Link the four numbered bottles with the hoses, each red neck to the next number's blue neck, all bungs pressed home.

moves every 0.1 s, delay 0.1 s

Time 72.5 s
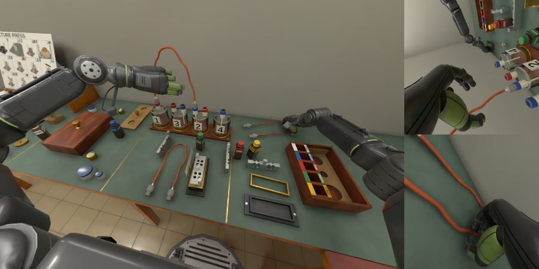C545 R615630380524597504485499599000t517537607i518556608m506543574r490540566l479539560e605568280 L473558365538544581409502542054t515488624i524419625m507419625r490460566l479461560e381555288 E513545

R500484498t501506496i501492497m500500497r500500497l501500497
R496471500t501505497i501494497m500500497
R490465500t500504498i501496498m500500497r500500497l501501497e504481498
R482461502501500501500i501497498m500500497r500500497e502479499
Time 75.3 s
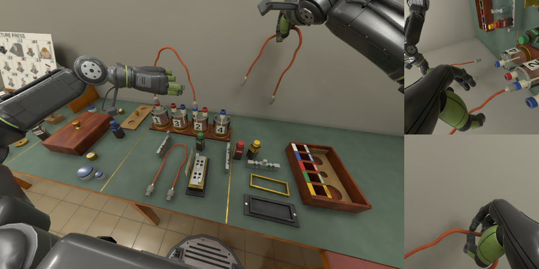C545 R564524390515578560511438578000t518537607i519554608m507545563r490543556l478542551e596528283 L473558365538544581409502542054t515488624i524419625m507419625r490460566l479461560e381555288 E513545

hold
hold
hold
hold
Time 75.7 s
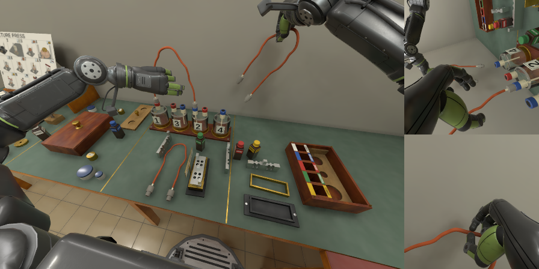C545 R564524390515578560511438578000t518537607i519554608m507545563r490543556l478542551e596528283 L473558365538544581409502542054t515488624i524419625m507419625r490460566l479461560e381555288 E513545

R501499498
hold
hold
hold
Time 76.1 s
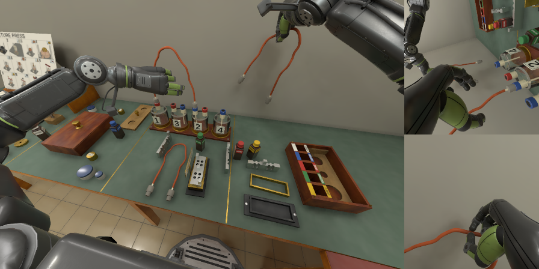C545 R564524390515578560511438578000t518537607i519554608m507545563r490543556l478542551e596528283 L473558365538544581409502542054t515488624i524419625m507419625r490460566l479461560e381555288 E513545

hold
hold
hold
hold
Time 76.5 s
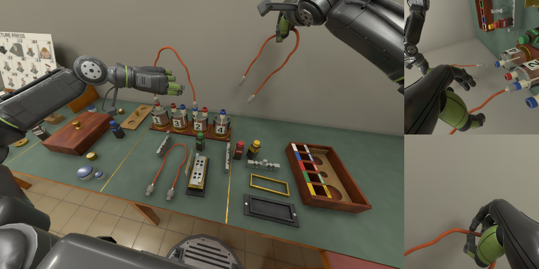C545 R564524390515578560511438578000t518537607i519554608m507545563r490543556l478542551e596528283 L473558365538544581409502542054t515488624i524419625m507419625r490460566l479461560e381555288 E513545

hold
hold
hold
hold
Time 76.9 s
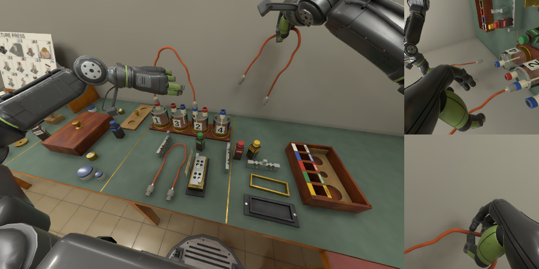C545 R564524390515578560511438578000t518537607i519554608m507545563r490543556l478542551e596528283 L473558365538544581409502542054t515488624i524419625m507419625r490460566l479461560e381555288 E513545

hold
hold
hold
hold
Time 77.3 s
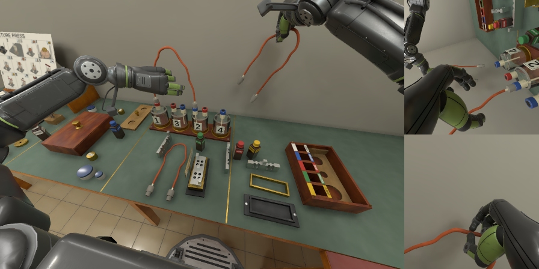C545 R564524390515578560511438578000t518537607i519554608m507545563r490543556l478542551e596528283 L473558365538544581409502542054t515488624i524419625m507419625r490460566l479461560e381555288 E513545

hold
hold
hold
hold
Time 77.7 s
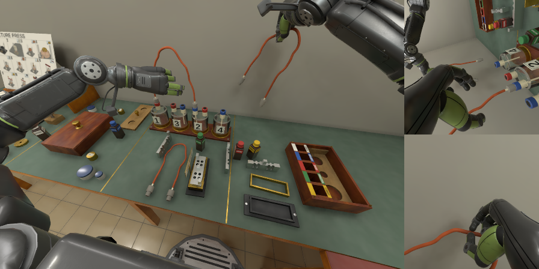C545 R564524390515578560511438578000t518537607i519554608m507545563r490543556l478542551e596528283 L473558365538544581409502542054t515488624i524419625m507419625r490460566l479461560e381555288 E513545

hold
hold
hold
hold
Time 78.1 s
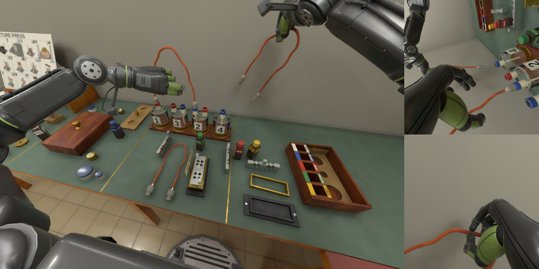C545 R564524390515578560511438578000t518537607i519554608m507545563r490543556l478542551e596528283 L473558365538544581409502542054t515488624i524419625m507419625r490460566l479461560e381555288 E513545

hold
hold
hold
hold
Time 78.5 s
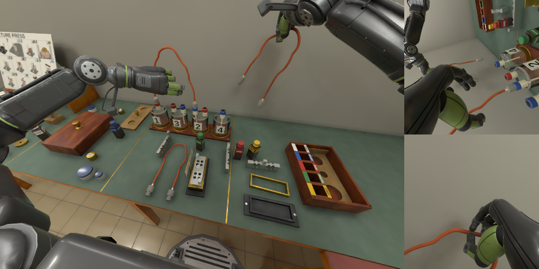C545 R564524390515578560511438578000t518537607i519554608m507545563r490543556l478542551e596528283 L473558365538544581409502542054t515488624i524419625m507419625r490460566l479461560e381555288 E513545

hold
hold
hold
hold
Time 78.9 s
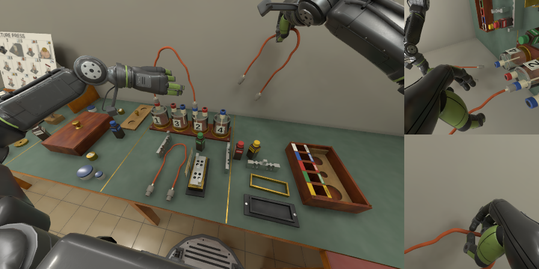C545 R564524390515578560511438578000t518537607i519554608m507545563r490543556l478542551e596528283 L473558365538544581409502542054t515488624i524419625m507419625r490460566l479461560e381555288 E513545

hold
hold
hold
hold
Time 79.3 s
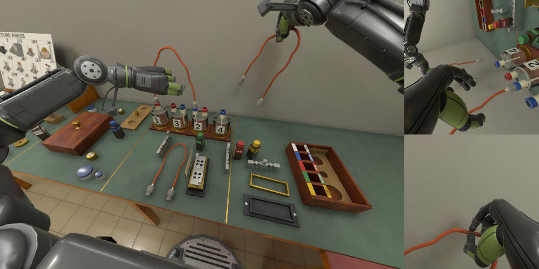C545 R564524390515578560511438578000t518537607i519554608m507545563r490543556l478542551e596528283 L473558365538544581409502542054t515488624i524419625m507419625r490460566l479461560e381555288 E513545

hold
hold
hold
hold
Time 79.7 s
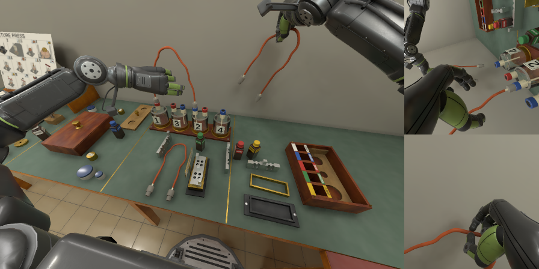C545 R564524390515578560511438578000t518537607i519554608m507545563r490543556l478542551e596528283 L473558365538544581409502542054t515488624i524419625m507419625r490460566l479461560e381555288 E513545

hold
hold
hold
hold
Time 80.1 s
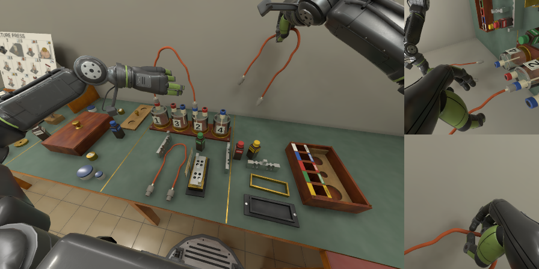C545 R564524390515578560511438578000t518537607i519554608m507545563r490543556l478542551e596528283 L473558365538544581409502542054t515488624i524419625m507419625r490460566l479461560e381555288 E513545

hold
hold
hold
hold
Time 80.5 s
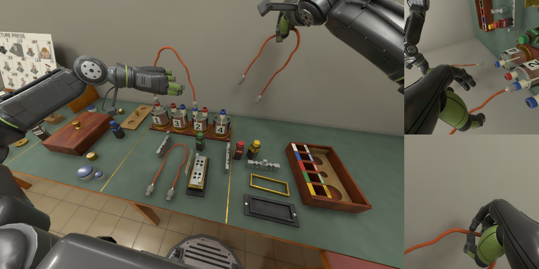C545 R564524390515578560511438578000t518537607i519554608m507545563r490543556l478542551e596528283 L473558365538544581409502542054t515488624i524419625m507419625r490460566l479461560e381555288 E513545

hold
hold
hold
R500499494
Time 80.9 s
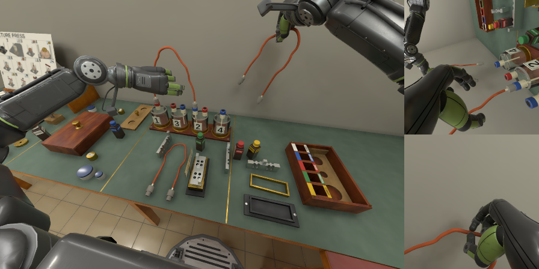C545 R564524390515578560511438578000t518537607i519554608m507545563r490543556l478542551e596528283 L473558365538544581409502542054t515488624i524419625m507419625r490460566l479461560e381555288 E513545

R499499489
R497498484
R496498480
R493498475
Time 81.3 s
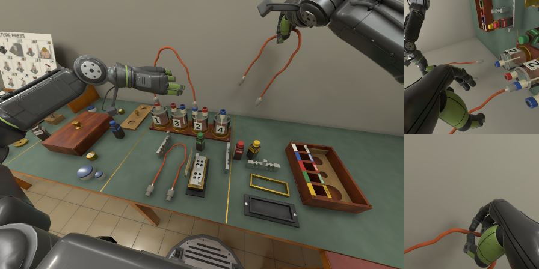C545 R562524385515578561511438577000t518537607i519554608m507545563r490543556l478542551e599528281 L473558365538544581409502542054t515488624i524419625m507419625r490460566l479461560e381555288 E513545

R492499470t500506497i500496498e510495490
R489499466501501500500
R486498462t501507496i501495497
R482497458t501508496i501494497
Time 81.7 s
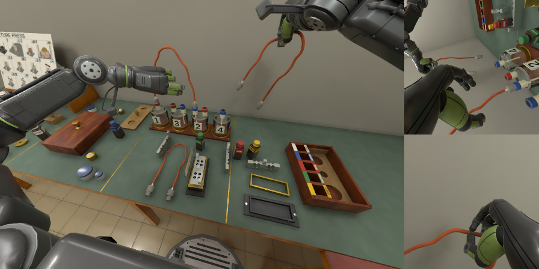C545 R558523372516577562512437577000t517537607i519554608m507545563r490543556l478542551e604527277 L473558365538544581409502542054t515488624i524419625m507419625r490460566l479461560e381555288 E513545

R479497456501500501500e504491492 L502499498
R475496460 L506501495501499500500
R472495466501501500500 L511504491
R469495474501501500500 L517507486500498499500
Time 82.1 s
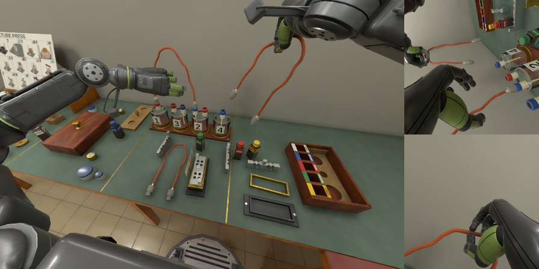C545 R548522355515576563512435575000t517537607i519554608m507545563r490543556l478542551e605524274 L475559364538543582409502541054t515488624i524419625m507419625r490460566l479461560e381555288 E513545

R469495482502501501500 L524510482499498499500
R470494492502501501500t501507496 L531512479499497499500
R472494501502501501500t501505497i501496498e475489511 L537514476499496499500
R475494508502501501500t500504498i500497499m500499502r500500501l501499501e475490510 L540515475500496498500
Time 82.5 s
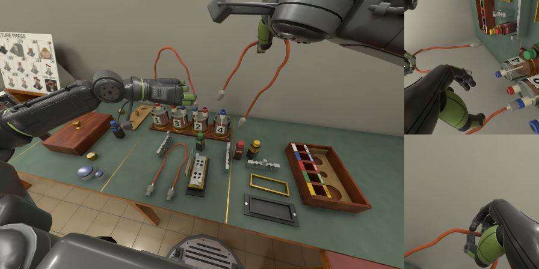C545 R534520350515574565514433573000t517537607i519554608m507545563r490543556l478542551e597520278 L486564356535544583407504537054t515488624i524419625m507419625r490460566l479461560e382555290 E513545

R477494511503500500500t501505497i501496498l501499502 L541515477500496498500
R480494515503500500500 L543514481499495497500
R485496517t501506497i501495497l500501500 L543512486499494497500
R490497518502501501500t501507496m500500499r500500499 L539509493499493496500
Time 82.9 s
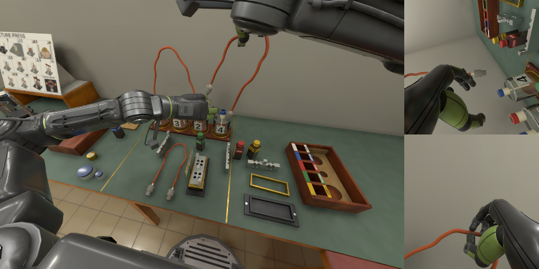C545 R524518356516572567515431571000t518536607i519554608m507544565r490543558l479541553e587516283 L504571347531544584405507531054t515488624i524419625m507419625r490460566l479461560e391559301 E513545

R494497516t501508496i501494497 L532506500500494496500
R497497512m500501498l500500499 L523503505500495498500
R499498509r500501499 L515500506500496499500
R500498504 L508499503500498499500
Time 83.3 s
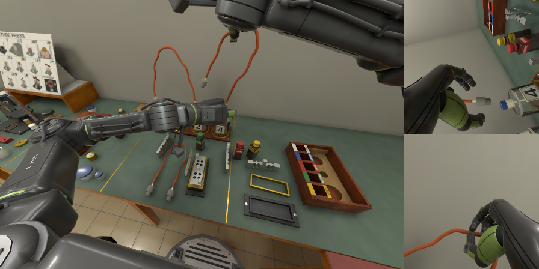C545 R521517363516571568516430570000t518537607i519554608m507545563r490543557l478542551e581517286 L516574348525543586403511523054t515488624i524419625m507419625r490460566l479461560e406567311 E513545

R501498500501500500500
hold
hold
L501499499
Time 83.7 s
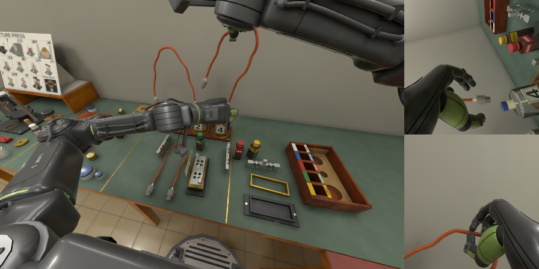C545 R521517364516571569516429569000t518537607i519554608m507545563r490543556l478542551e580517286 L517574348525543587403512521054t515488624i524419625m507419625r490460566l479461560e408568312 E513545

hold
hold
R502499498 L502499499
hold
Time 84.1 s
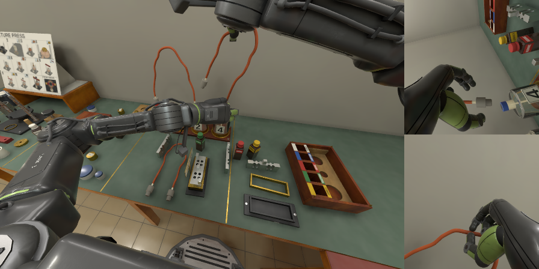C545 R521517364516571569516429569000t518537607i519554608m507545563r490543556l478542551e581518286 L517574348525543587403512522054t515488624i524419625m507419625r490460566l479461560e408568312 E513545

hold
hold
hold
hold
